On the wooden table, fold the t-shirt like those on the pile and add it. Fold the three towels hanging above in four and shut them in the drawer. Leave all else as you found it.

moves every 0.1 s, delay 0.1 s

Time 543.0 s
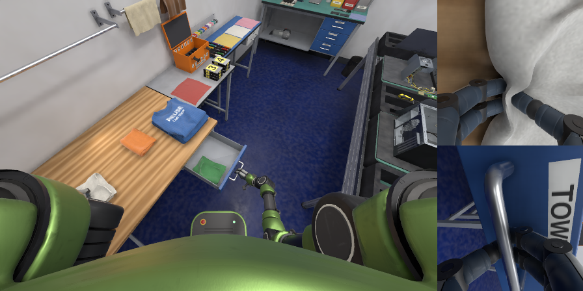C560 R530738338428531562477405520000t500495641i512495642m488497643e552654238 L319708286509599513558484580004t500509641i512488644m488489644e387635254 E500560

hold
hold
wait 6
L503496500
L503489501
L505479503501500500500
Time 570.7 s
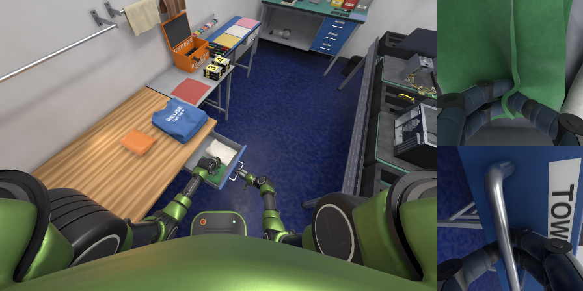C560 R529738337428531562477405520000t500495641i512495642m488497643e552654237 L494737338505600499555498583000t500505640i512494643m488493643e445654250 E500560

L516499502500510500500
L515500502500510500500
L512502501500508500500
L509502502500506500500
L506502501
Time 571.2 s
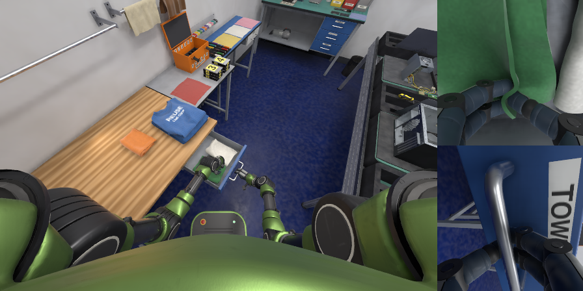C560 R529738337428531562477405520000t500495641i512495642m488497643e552654237 L499737339505600498565498576000t500504640i512494643m488493643e447654253 E500560

hold
hold
hold
L502499500
L503499502t500486492i500512494m500512494
L504500503t500502501i500499500m500499500
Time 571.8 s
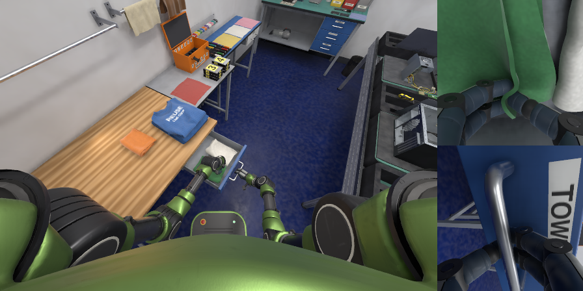C560 R529738337428531562477405520000t500495641i512495642m488497643e552654237 L501737340505600498567498574000t500504640i512494643m488493643e448654255 E500560

L504500503t500513505i500490503m500491503
L503500503t500519505i500484503m500486503
L503499503t500515505i500488503m500489503
L503499503t500511501i500489501m500489501
L503498503t500504500i500496500m500496500
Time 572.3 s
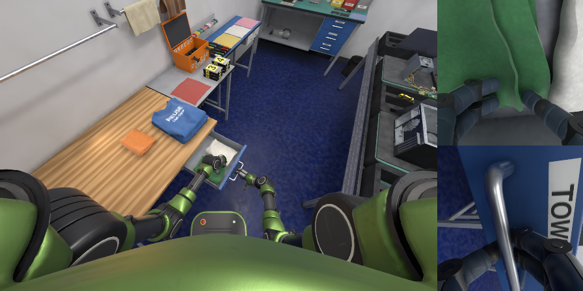C560 R529738337428531562477405520000t500495641i512495642m488497643e552654237 L502737341505600498567498574024t500522646i512480647m488481647e449654257 E500560

L503496502t500506500i500494500m500493500
L503493502t500503500i500497500m500497500
L503488502t500505500i500495500m500494500
L502482502t500503500m500497500
L501473502t500503500i500496500m500496500
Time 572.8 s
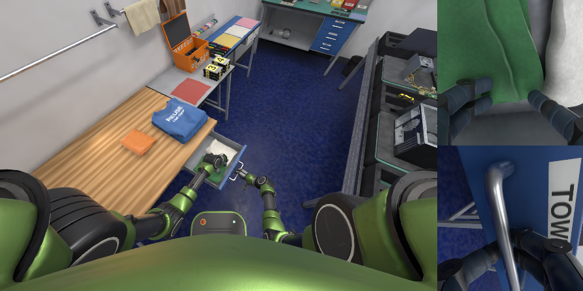C560 R529738337428531562477405520000t500495641i512495642m488497643e552654237 L503735342505600498567498574038t500529646i512473647m488473647e450654258 E500560

L499464502
L495455502
L490449502
L483445502
L477446502
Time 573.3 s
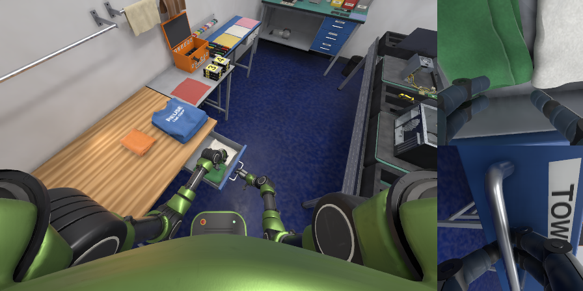C560 R529738337428531562477405520000t500495641i512495642m488497643e552654237 L502720344505600498567498574043t500531646i512470647m488470647e448654255 E500560

L480460500
hold
L495490499
hold
hold
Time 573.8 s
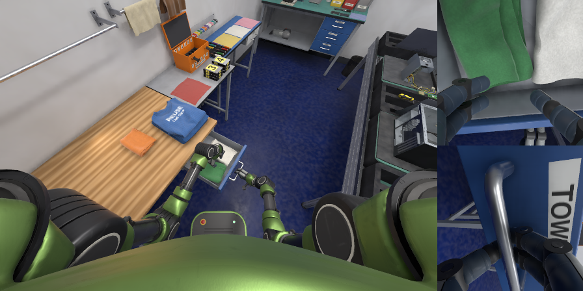C560 R529738337428531562477405520000t500495641i512495642m488497643e552654237 L496708344505600498567498574043t500531646i512470647m488470647e447654253 E500560

hold
L495491498501498500500
L488484496502497500500
L475475495504495500500
L462471494504494500500
L452471495504493500500
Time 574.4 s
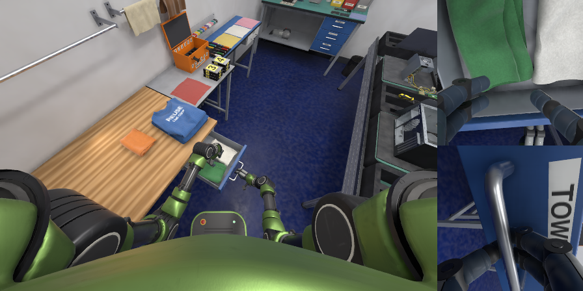C560 R529738337428531562477405520000t500495641i512495642m488497643e552654237 L493704343505600500565497576043t500531646i512470647m488470647e445654251 E500560

L447473496504493500500
L443477497504494500500
L442480497504496500500
L440483497503497500500
L440485498503498500500
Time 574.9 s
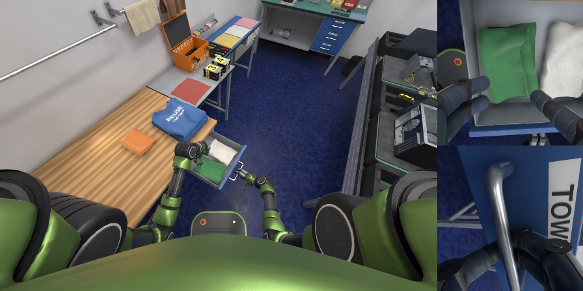C560 R529738337428531562477405520000t500495641i512495642m488497643e552654237 L474695343506600506558492581043t500531646i512470647m488470647e443654242 E500560

L439487499502498500500
L439489500502498500500
L439490501502498500500
L439491501502498500500
L439492502502499500500
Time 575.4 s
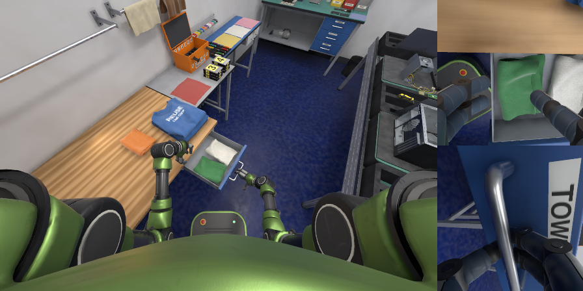C560 R529738337428531562477405520000t500495641i512495642m488497643e552654237 L450690343507599509556489582043t500531646i512470647m488470647e444654239 E500560

L438493504502499500500
L438495505502499500500
L438497507502498500500
L439498508
L439500510501499500500
